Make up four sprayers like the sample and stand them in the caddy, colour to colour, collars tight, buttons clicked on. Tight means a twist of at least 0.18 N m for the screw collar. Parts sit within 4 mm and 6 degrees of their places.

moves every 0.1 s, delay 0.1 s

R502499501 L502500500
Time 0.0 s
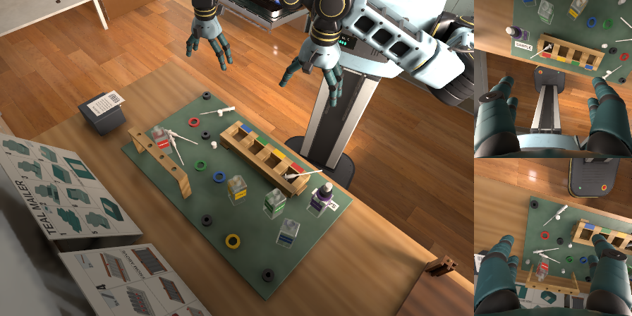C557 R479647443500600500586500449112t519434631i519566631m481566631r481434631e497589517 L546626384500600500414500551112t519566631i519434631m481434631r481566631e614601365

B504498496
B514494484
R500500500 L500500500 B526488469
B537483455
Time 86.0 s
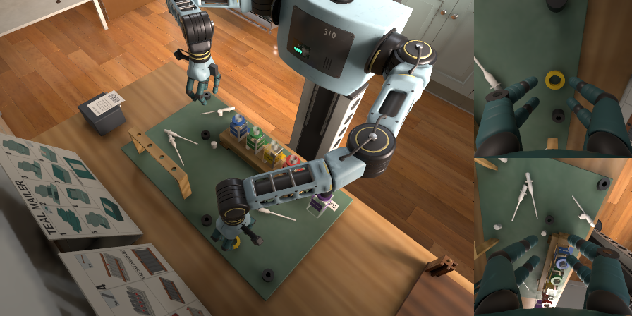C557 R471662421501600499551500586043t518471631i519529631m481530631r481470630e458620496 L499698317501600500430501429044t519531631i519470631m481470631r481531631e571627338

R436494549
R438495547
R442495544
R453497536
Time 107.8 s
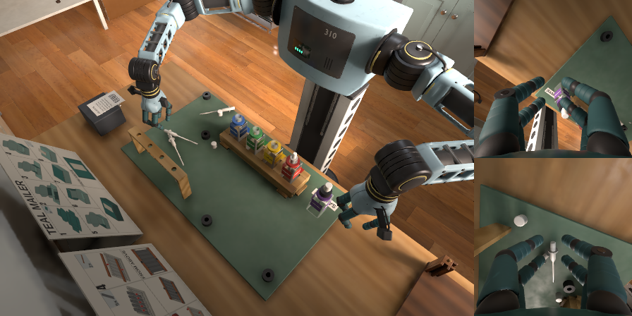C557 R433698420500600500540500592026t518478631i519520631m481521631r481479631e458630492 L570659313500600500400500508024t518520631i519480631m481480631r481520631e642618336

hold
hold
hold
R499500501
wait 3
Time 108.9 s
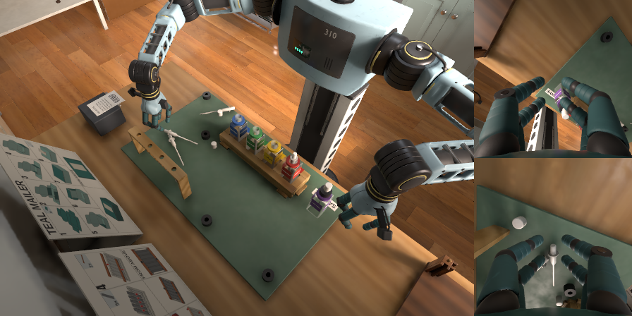C557 R433702421500600500540500591026t518478631i519520631m481521631r481479631e458631491 L570659313500600500400500508024t518520631i519480631m481480631r481520631e642618336

R501523501
R501517501
hold
hold
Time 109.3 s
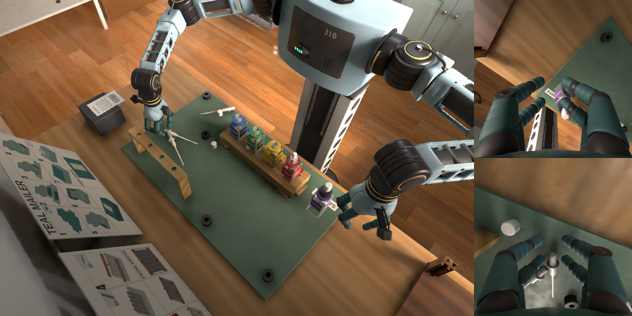C557 R433708421501600500539500592026t518478631i519521631m481521631r481479631e458634490 L570659313500600500400500508024t518520631i519480631m481480631r481520631e642618336

hold
Rt500506500i500495500m500494500r500506500
hold
Rt500506500i500495500m500494500
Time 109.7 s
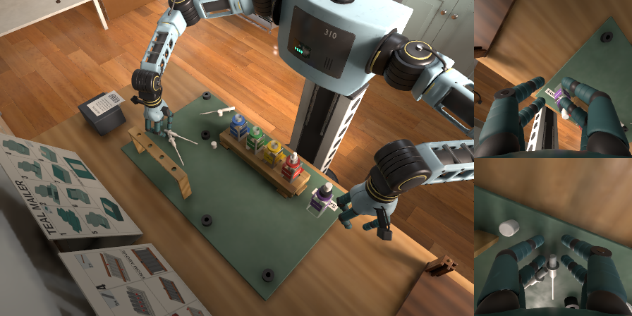C557 R433709421501600499539500592019t518483631i519518631m481518632r481482631e458634490 L570659313500600500400500508024t518520631i519480631m481480631r481520631e642618336

Rt500506500i500495500m500494500r500506500
Rt500506500i500495500m500494500r500506500
Rt500506500i500495500m500494500r500506500
Rt500506500i500495500m500499500r500501500
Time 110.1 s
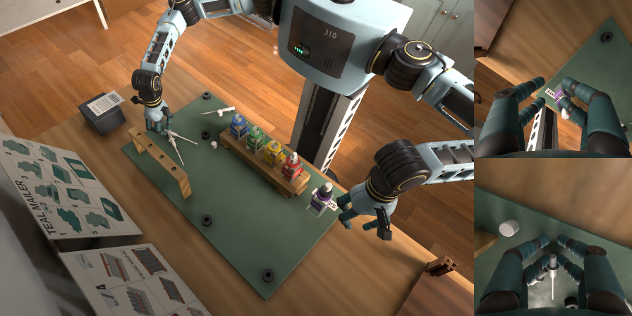C557 R433709421501600499539500592007t518489632i519512631m481513632r481487632e458634490 L570659313500600500400500508024t518520631i519480631m481480631r481520631e642618336

Rt500506499i500495500m500499499
Ri500495500
Rt500503500i500495500r500501499
Rt500502499i500497498m500494498r500506498
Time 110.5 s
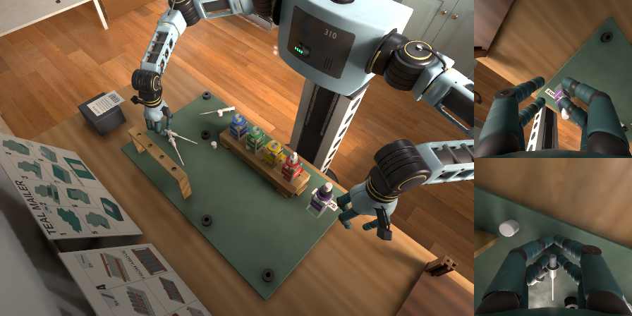C557 R433709421501600499540500592000t518494631i519508632m481513632r481487632e458634490 L570659313500600500400500508024t518520631i519480631m481480631r481520631e642618336

Rt500503498i500496497m500493497r500508497
hold
Ri500496498m500493498
hold
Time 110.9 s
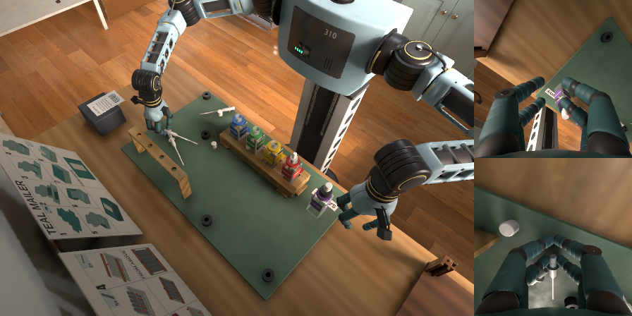C557 R433709421501600499540500592000t518495630i519508630m481512631r481488631e458634490 L570659313500600500400500508024t518520631i519480631m481480631r481520631e642618336

R501494501
R501484501
R503470500501503502500
R509456500502507504500
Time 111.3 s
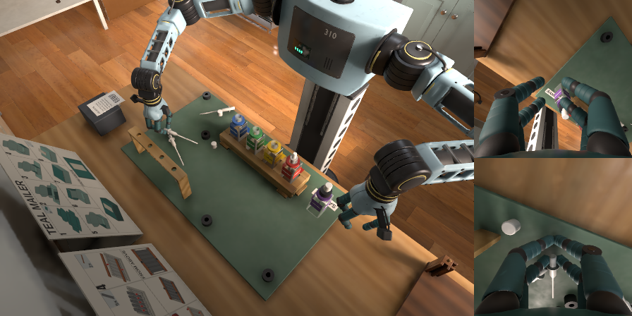C557 R433705421500600500540500592000t518495630i519508630m481512632r481488631e458632491 L570659313500600500400500508024t518520631i519480631m481480631r481520631e642618336

R520446499505515508500
R534442499508524512500
R544443498512532515500
R551446497515537517500
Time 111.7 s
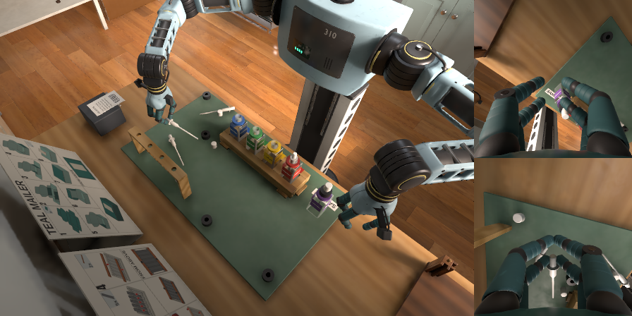C557 R441688420490599507559500581000t518495630i519508630m481512632r481488631e458628492 L570659313500600500400500508024t518520631i519480631m481480631r481520631e642618336

R553450496519540517500e493484451
R553454495522542516500e494472441
R552457495524543514500e499459433 Le499500499
R551459496526544511500e506445432
